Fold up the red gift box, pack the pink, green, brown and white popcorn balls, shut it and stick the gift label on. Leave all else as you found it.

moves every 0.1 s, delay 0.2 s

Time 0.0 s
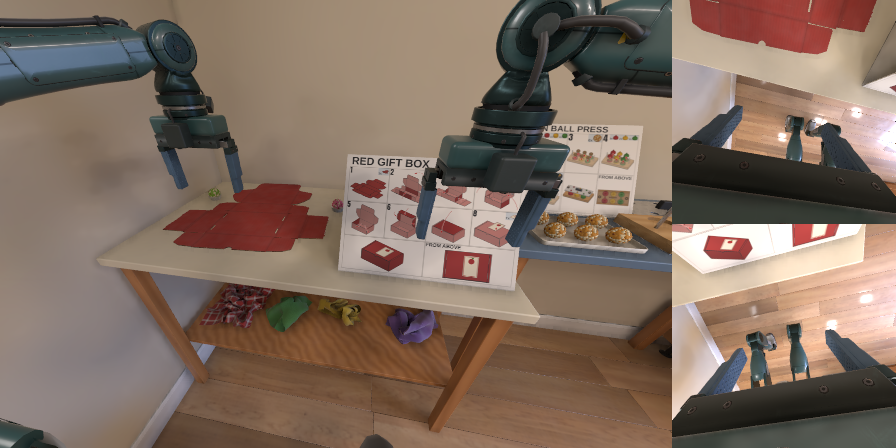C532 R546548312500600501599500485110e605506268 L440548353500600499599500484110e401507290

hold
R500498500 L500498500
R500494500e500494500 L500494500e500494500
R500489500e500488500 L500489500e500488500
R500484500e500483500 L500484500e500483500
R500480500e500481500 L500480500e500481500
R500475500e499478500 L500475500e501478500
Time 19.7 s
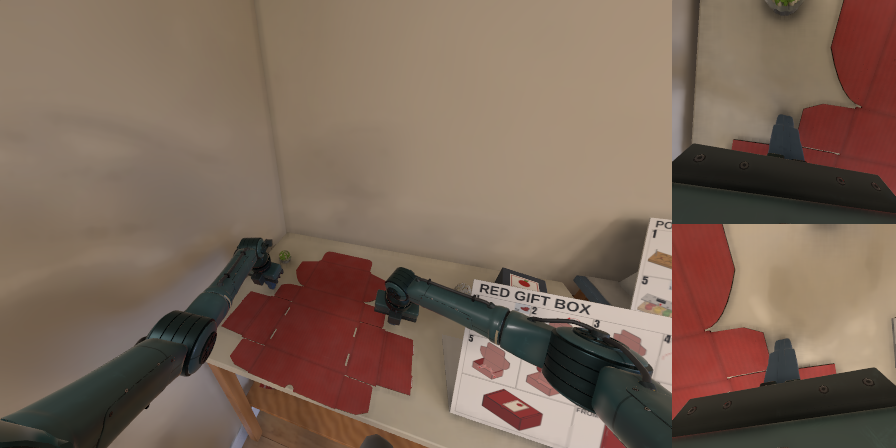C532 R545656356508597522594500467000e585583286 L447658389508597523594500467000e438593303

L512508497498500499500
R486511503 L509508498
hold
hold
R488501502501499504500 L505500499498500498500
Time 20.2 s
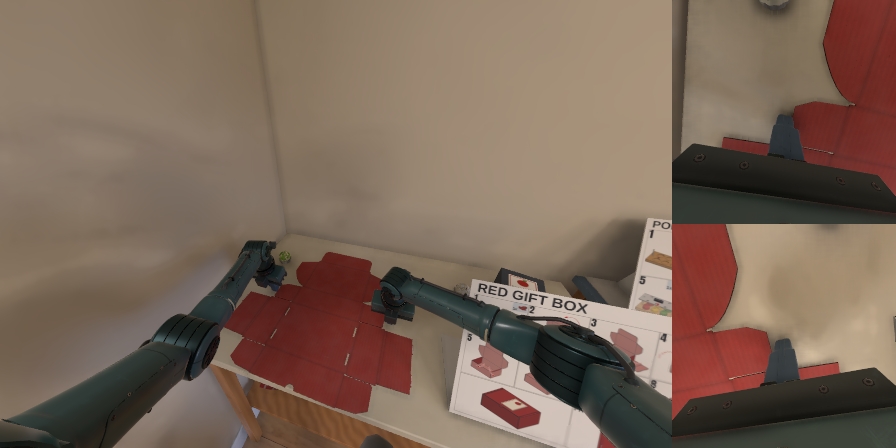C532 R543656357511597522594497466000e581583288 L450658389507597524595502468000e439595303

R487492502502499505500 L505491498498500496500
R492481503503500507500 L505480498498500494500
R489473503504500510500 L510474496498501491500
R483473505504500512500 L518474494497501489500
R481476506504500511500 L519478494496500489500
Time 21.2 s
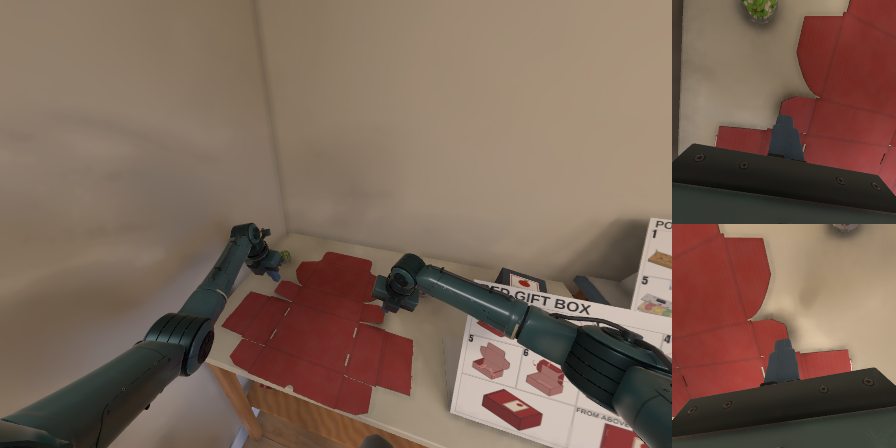C532 R539643357492595529593517468000e590581285 L452646387524596517593483468000e437594302

R502523499501500502500 L498522501499500499500
R491507502502500506500 L509507497498500495500
R484492506503500509500 L517492495498500491500
R478484508504500512500 L522484493497500488500
R472481509505500513500 L527482491495500486500
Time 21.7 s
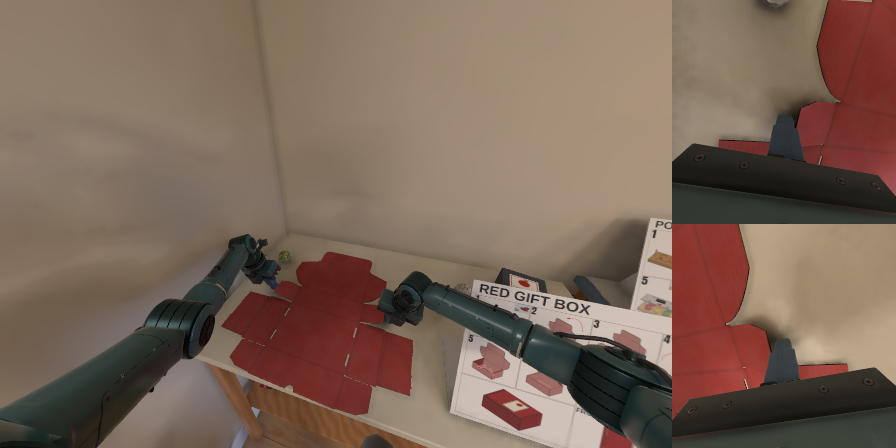C532 R540654357486594530592524468000e592586281 L451656388529595515592477468000e437589306

R461484511504500512500 L537488487495501488500
R460491513502500508500e480500511 L539492487497501492500
R460498513502500505500 L540500486498500496500
R461507513 L541509487
R468516511 L533517490
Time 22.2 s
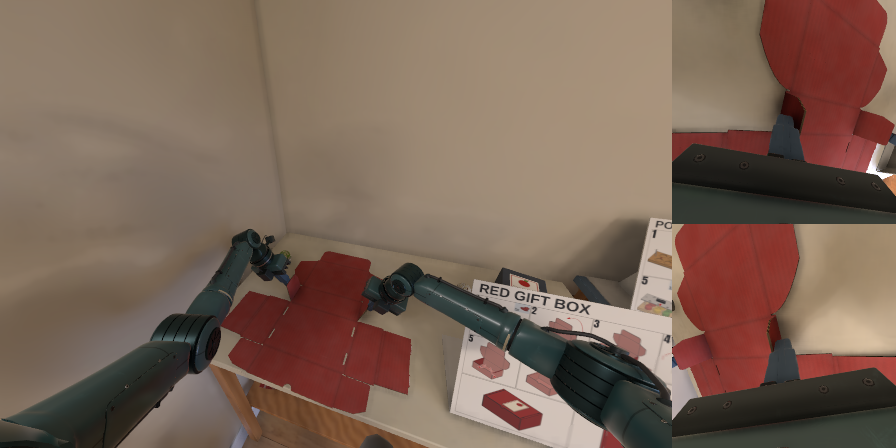C532 R524646362470588536586541470000e588586283 L467647382546588510586459470000e440594303

R476523507 L523523492
R486522503 L513520495
R494516501 L504510500
R504494500 L496494501
R510481497 L490482503
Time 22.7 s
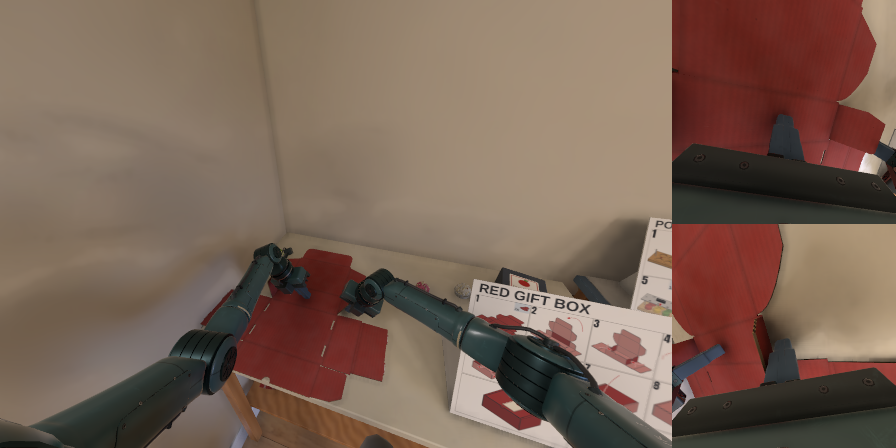C532 R511654366469588536585543470000e571589287 L480656377546588509586458471000e447599298

R519477495 L482478506
R526481492499500499500e531491495 L474480509
R532485489498500496500e530489495 L468484510501500503500
R533488485497499493500e527490495 L465488508502500507500
R527494469496499489500e527493492 L460494492504500511500
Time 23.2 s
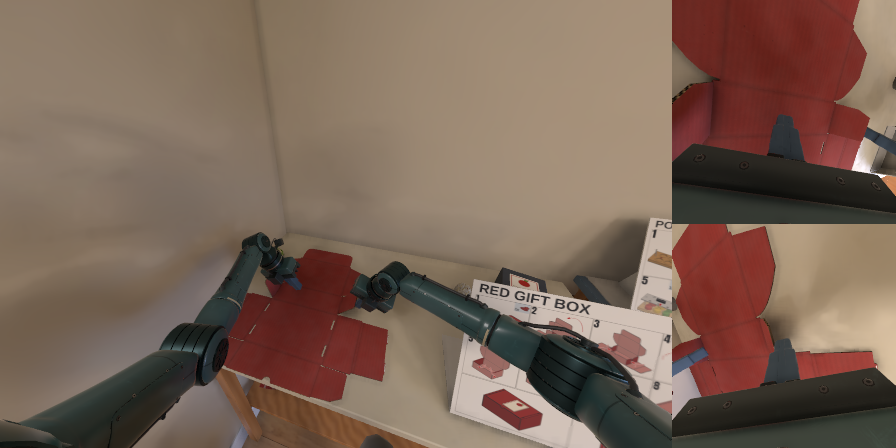C532 R520646364470588536586541470000e581587285 L471648381546588510586458471000e443597300

R520499452495500486500e526496489 L455499474505500514500
R509503441495500487500e521500488 L457504458504500514500
R501506437496500489500e514504488 L463506450503500512500
R496508435496500489500e508507490 L466508446503501510500
R495507435496500490500e503508492 L465508445503501510500
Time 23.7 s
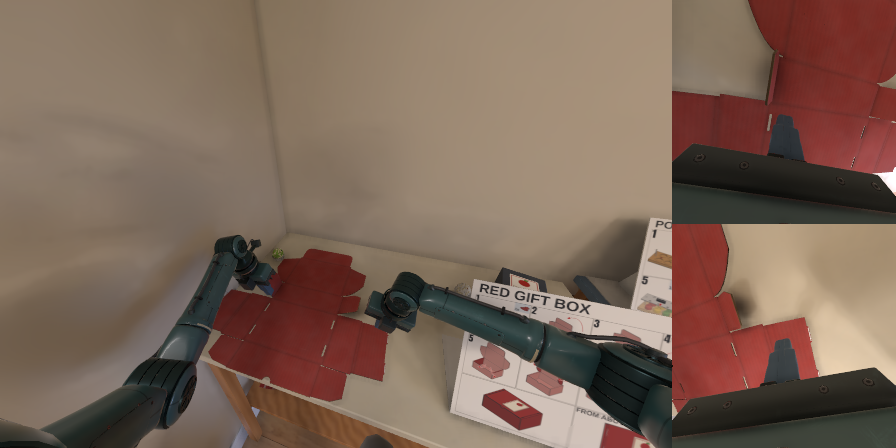C532 R531644341489595530593521468000e595583280 L449646370526595517593480468000e432606290

R494507435496500490500e499510494 L465508445503500510500
R495506437496500490500e494512495 L467507446503500509500
R496504457497500493500e494509497 L478505463501500506500
R498502482 L491502485500500503500
hold
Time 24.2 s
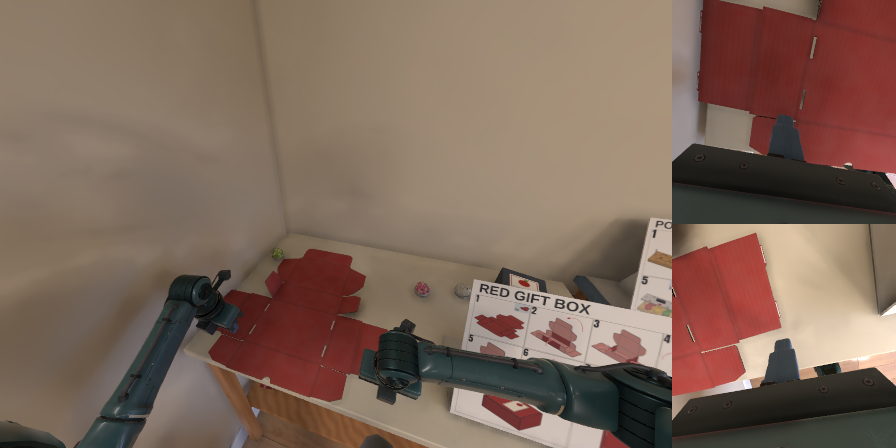C532 R528647308506597524595502467000e597588276 L430649341509597523594499467000e417617260

L500501500
hold
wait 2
R499500500
hold
hold
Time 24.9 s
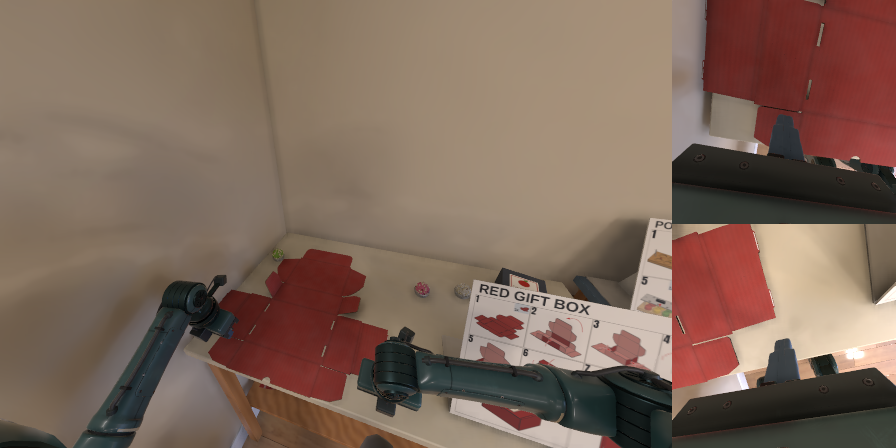C532 R528648305508597523595500467000e597589275 L429650340508597523595500467000e415617256

hold
R487500522 L506500517500499500500
R475500544500499500500 L511500535
R470500554 L513500542500498500500
R470500553500498500500 L513500541500498500500
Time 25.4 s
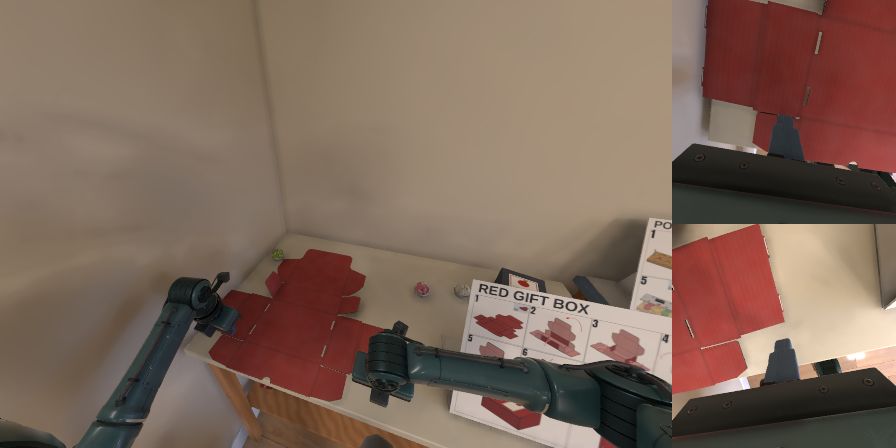C532 R524648312508597523595500467000e594589278 L431650345508597523595500468000e416617260

R470500552e457490522 L513500540500498500500
R471501553501498500500 L512504538
R477509550 L509513531501499500500
R484518544 L507521521
R492522528 L503521510
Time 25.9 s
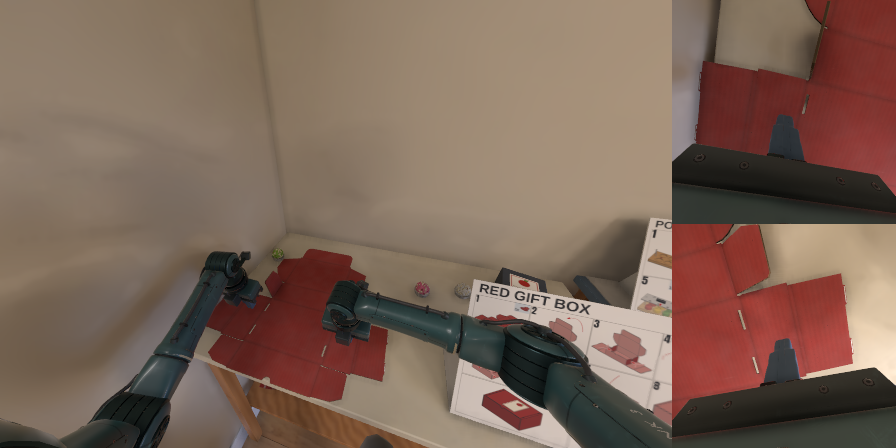C532 R509648340507597522595500470000e571585289 L438651366507597522596500471000e425611280

R498521511 L501517503
R500513502 L500509500
R502508501 L502509500
R508508499 L508509499
R516508496 L517509497499501499500
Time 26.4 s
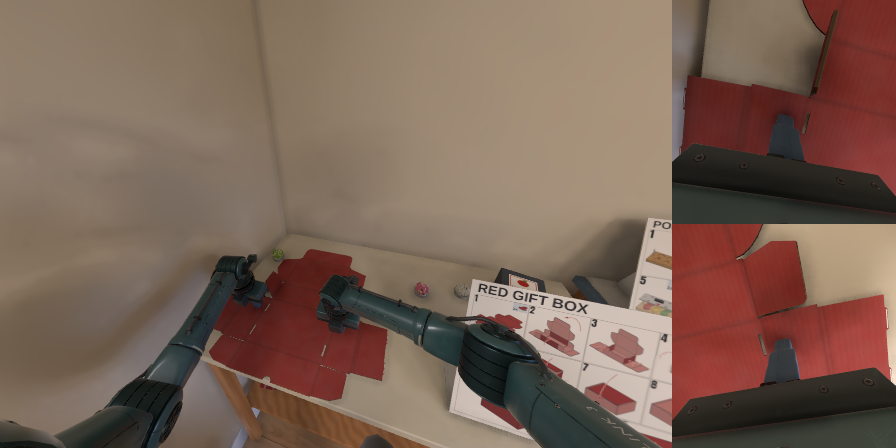C532 R505656351507597524596500471000e557586291 L439658371507597524596501471000e428610285

R525508493499502499500 L526509495499502499500
R531509492e528502496 L531509494
R533509491499502499500 L532509494499502499500
R532509491499502499500 L532509494
R529509492498502498500 L530509494498502499500
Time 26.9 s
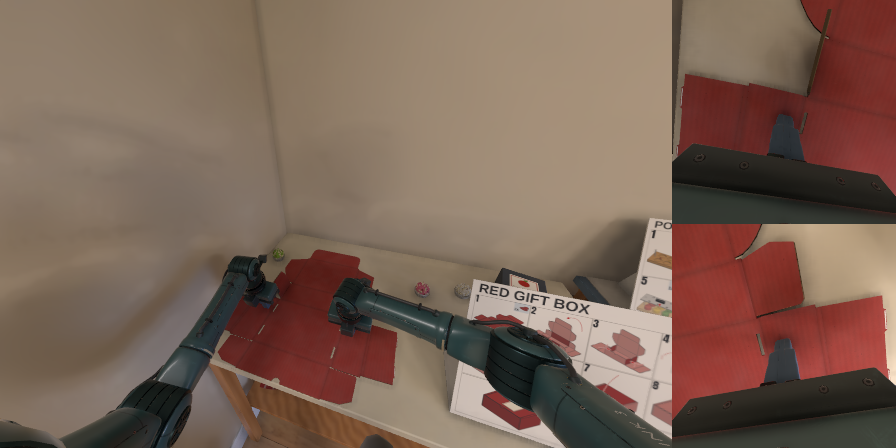C532 R514655348506597524595502469000e567587290 L449657370506597524595502470000e431611284

R525509493498502498500 L525509495498502499500
R517509495 L516509496
R511506497 L507507497
R513494497499501499500 L497494499498500498500
R519482497499500500500 L488481503498500497500
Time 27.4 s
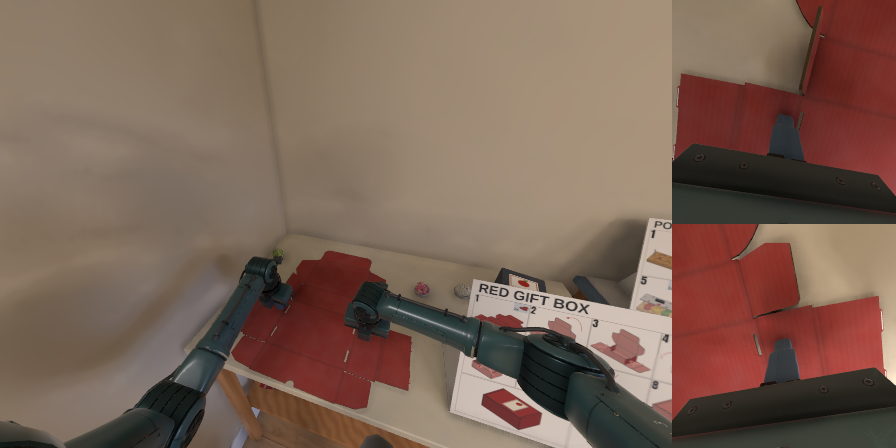C532 R524655345506597524595502468000e578587287 L459657368507597524594502467000e437612284

R527481499501500503500 L486474510498500491500
R534491501502500506500e536492487 L490480514495500485500
R535500507502500507500e532494486 L496488521494500484500
R530502515502500506500 L501492526495500484500
R521504523501500505500 L507496529496500487500
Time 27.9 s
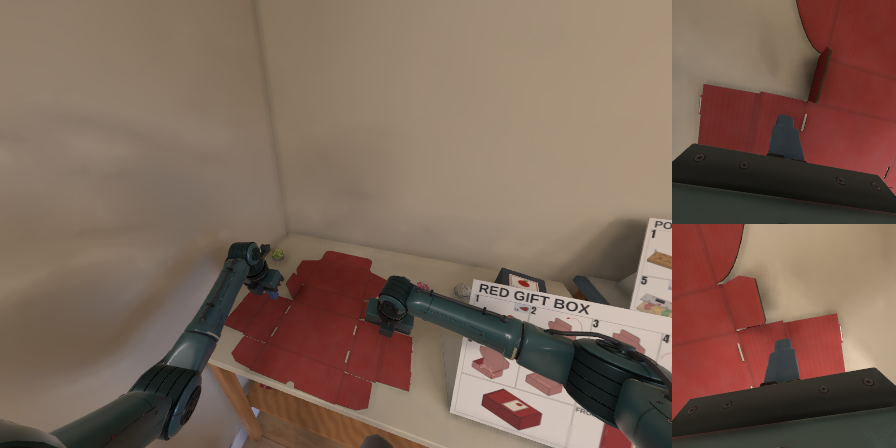C532 R537650345501597525594507467000e590585283 L454649373522596517593485468000e434608288

R514504530501500504500 L511498531497500490500
R507503523501500503500 L510500522498500494500
R503502510
hold
L500500500
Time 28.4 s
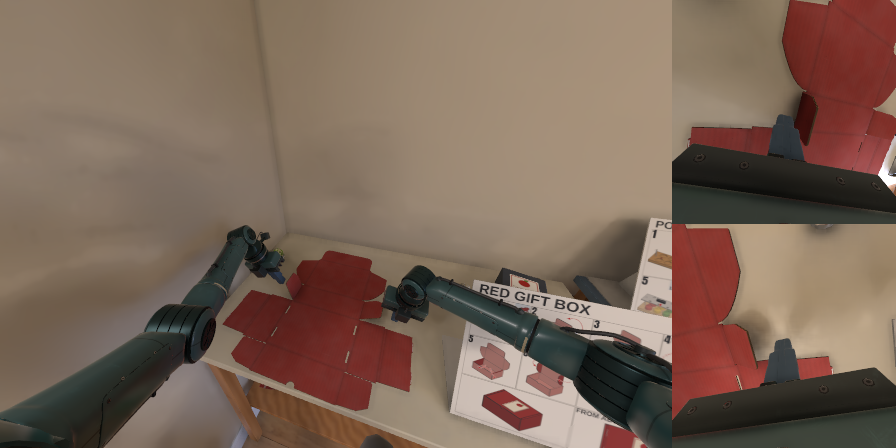C532 R546651356493596527593516467000e593584281 L458647386540591511588465469000e437590305

hold
hold
hold
R493504503501500503500 L506500498500500498500
R486508506502500506500 L512500496499500497500
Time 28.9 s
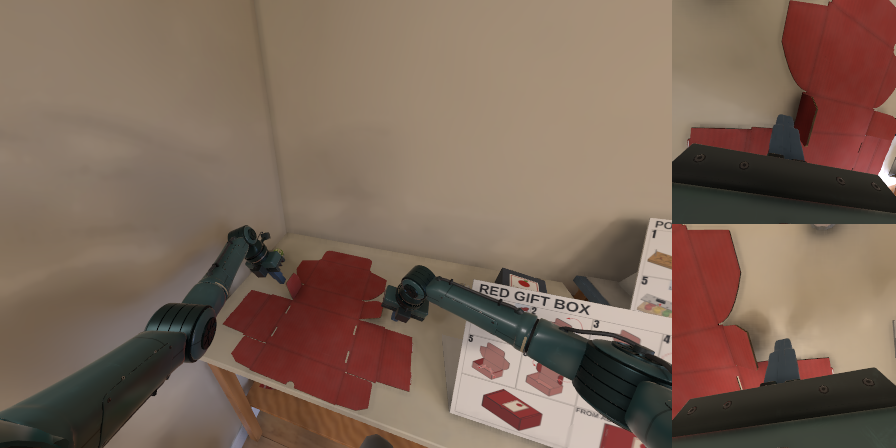C532 R546651356494596528593516468000e593584282 L458647386539591511589466469000e438590305

R484504507503500507500 L514500495499500497500
R484495507503500508500 L513500495499500497500
R480487507504500510500 L514500494499500497500
R475483508504500512500 L516500495499500496500
R468484510504500511500e492499505 L520503494
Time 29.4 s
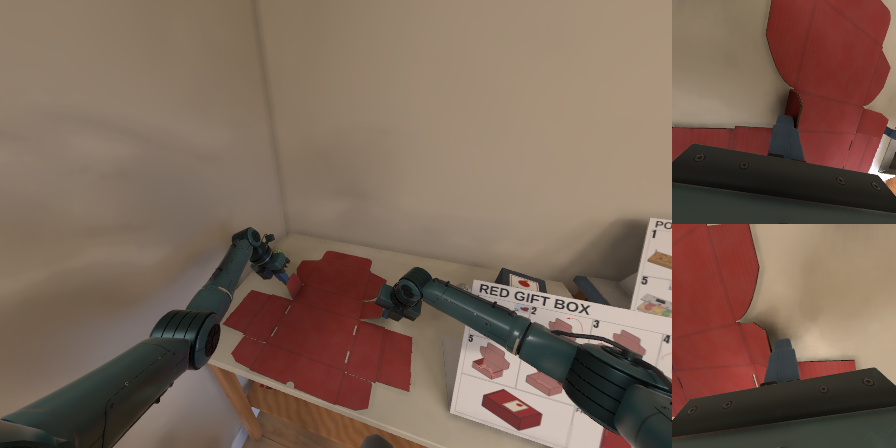C532 R538651359482593532591528468000e591586281 L464647384544589510587461470000e439592304

R463488512503500508500 L522506493499500499500
R461497513 L521510493
R463508513 L520512494
R468517511 L516515494
R477522508 L513516496
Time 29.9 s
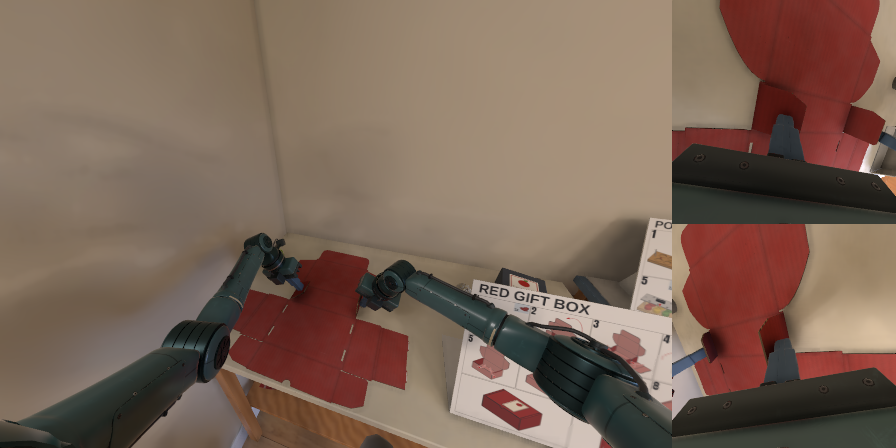C532 R520646365470588536586542470000e583586285 L475650380547588509586458470000e444596301

R488519504 L507514497
R496510501 L503508499
R503495499 L497496500
R509484497500500501500 L492485502
R519479495 L482479506
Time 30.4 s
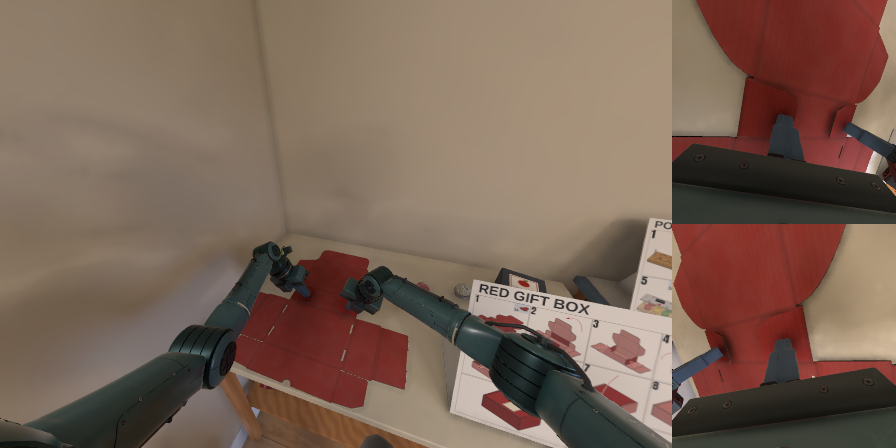C532 R512654368470588536586542470000e569588288 L479655379547588509586458470000e446598300

R526480491500500500500e534492495 L474479509
R532484490499500496500 L468484511501500504500
R533489486497500493500 L465488509503500508500
R526494470496500489500 L460494492504500511500
R519499454495500487500 L456499475504500513500
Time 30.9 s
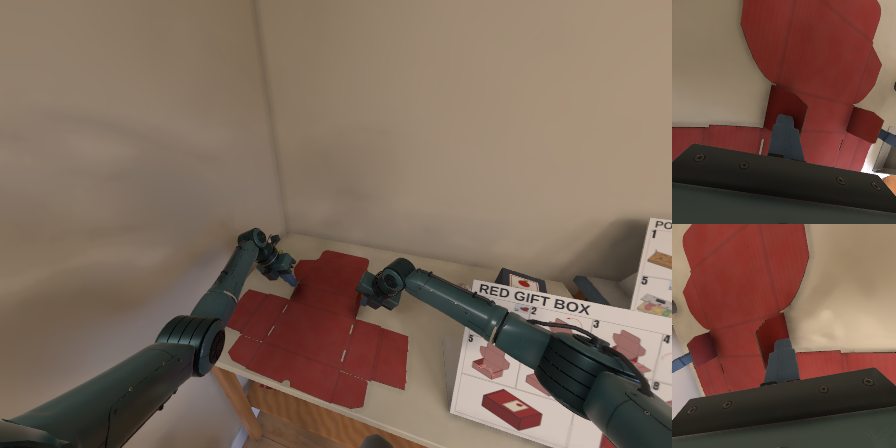C532 R524644364473589536587539470000e584585285 L467646383543590510587461470000e441594302

R509502443495500487500 L458503460504500513500e477538458
R501505438496500489500e516502489 L463506451504500511500
R496507435496500490500e511503491 L465508446503500510500
R495507435496500490500 L465507445503500510500
R494507435496500489500 L465508445503500510500
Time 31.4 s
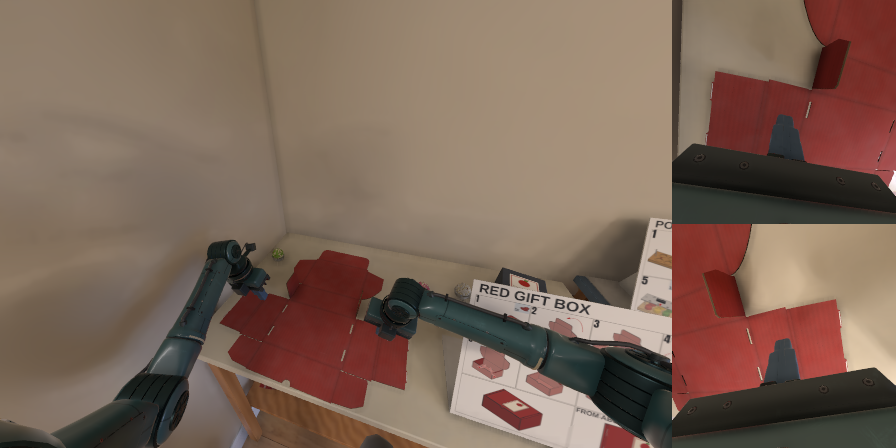C532 R531644336492595529593517468000e596584279 L445646365523596518593484468000e430609286

R494507436496500490500 L466507446503500510500
R496504454497500493500 L476505462501500507500
R498502480 L490502483500500503500
L498501497
hold
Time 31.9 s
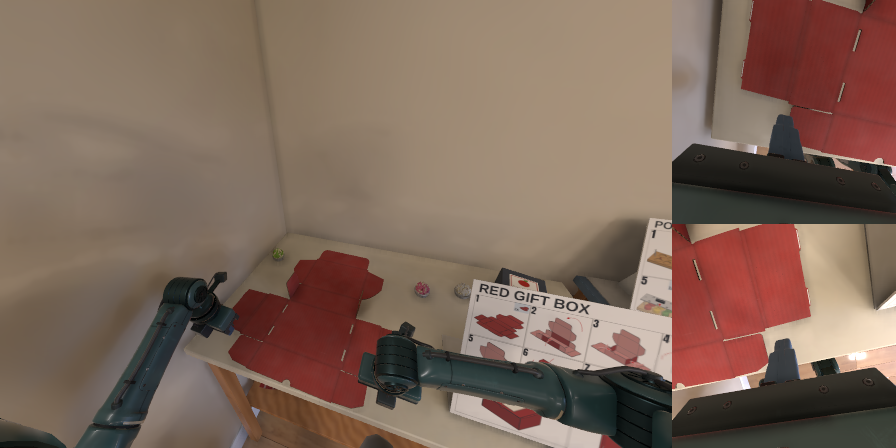C532 R528647307508597524594501467000e597589276 L429649341508597523595500467000e417617259

hold
hold
R496512501 L497512501
R492522502e490507501 L494522502
R490523502e488507502 L496524500
